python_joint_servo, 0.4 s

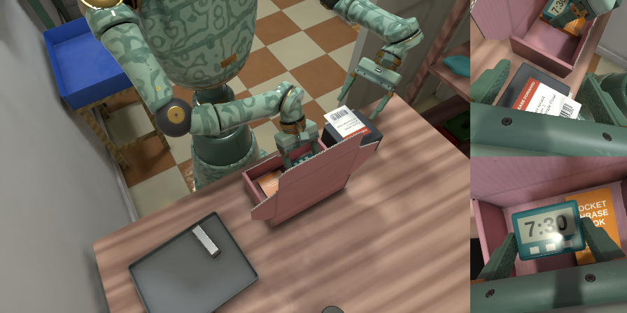R joints 55 11 -85 81 55 -97 -62, 498 -33 122, 48 -11 -87, -22 -98 1, 79. L joints 36 30 -27 80 112 -99 -36, 499 170 212, 6 -72 -70, -100 -8 0, 94. Torso joints 505. Base. Camera 766 -428 930, -45 28 -85, 65 76 -9
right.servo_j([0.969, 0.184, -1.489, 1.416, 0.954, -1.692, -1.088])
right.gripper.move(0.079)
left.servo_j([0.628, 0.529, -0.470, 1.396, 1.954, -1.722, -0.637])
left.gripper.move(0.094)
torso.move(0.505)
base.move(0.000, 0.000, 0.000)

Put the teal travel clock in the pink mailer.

right.servo_j([0.973, 0.121, -1.487, 1.349, 0.943, -1.684, -1.084])
right.gripper.move(0.073)
left.servo_j([0.628, 0.529, -0.469, 1.394, 1.956, -1.723, -0.640])
